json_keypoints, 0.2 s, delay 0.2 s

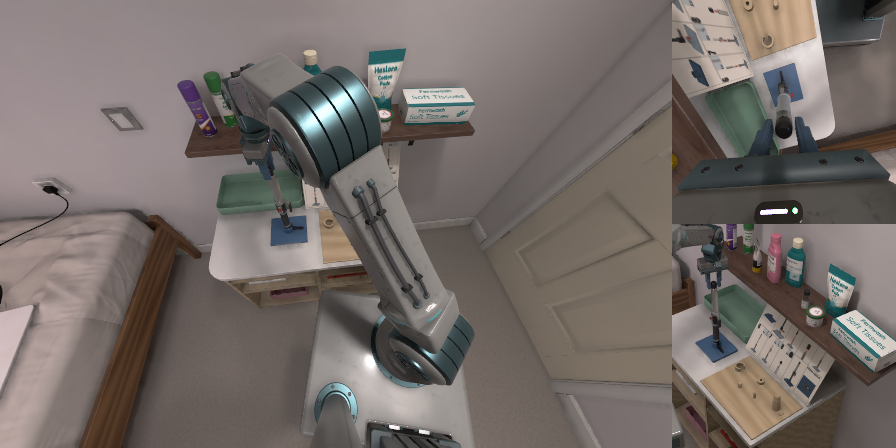R 459 415 1049, 0 0 -100, -100 -2 0, 31. Camera -8 159 1534, 53 6 -84, 12 -99 0
{"arm": {"points": [458.7, 415.0, 1169.3, 484.5, 415.8, 1049.4, 433.7, 414.5, 1049.3]}}

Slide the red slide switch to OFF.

{"arm": {"points": [458.7, 415.3, 1173.1, 488.9, 416.0, 1053.2, 429.3, 414.9, 1053.0]}}
